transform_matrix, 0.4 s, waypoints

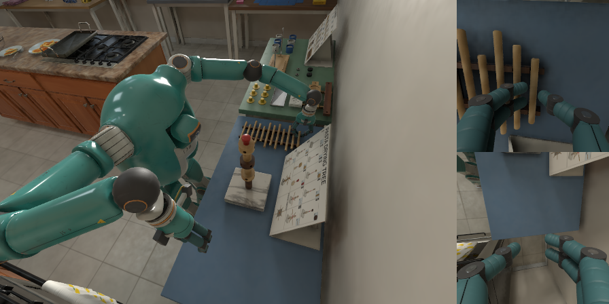R 368 -401 379, 18 1 -98, 98 0 18, 34, tips 0 -26 146, 12 25 146, -12 25 147. L 584 339 48, -9 -2 -100, 100 2 -9, 14, tips 0 16 145, 12 -15 146, -12 -15 146. Base. Camera 549 -512 902, -27 58 -77, 95 31 -10
right matrix: 0.002 0.983 0.181 0.368 1.000 -0.003 0.006 -0.401 0.006 0.181 -0.983 0.379; gripper: 0.034; thumb: 0.000 -0.026 0.146; index: 0.012 0.025 0.146; middle: -0.012 0.025 0.147
left matrix: -0.019 0.996 -0.090 0.584 1.000 0.017 -0.017 0.339 -0.015 -0.091 -0.996 0.048; gripper: 0.014; thumb: 0.000 0.016 0.145; index: 0.012 -0.015 0.146; middle: -0.012 -0.015 0.146
base: 0.000 0.000 0.000

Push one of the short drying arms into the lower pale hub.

right gripper: 0.033; index: 0.012 0.024 0.146; middle: -0.012 0.024 0.147
left matrix: -0.011 0.996 -0.091 0.581 1.000 0.010 -0.016 0.340 -0.015 -0.092 -0.996 0.017; gripper: 0.013; thumb: 0.000 0.015 0.146; index: 0.012 -0.014 0.147; middle: -0.012 -0.014 0.147
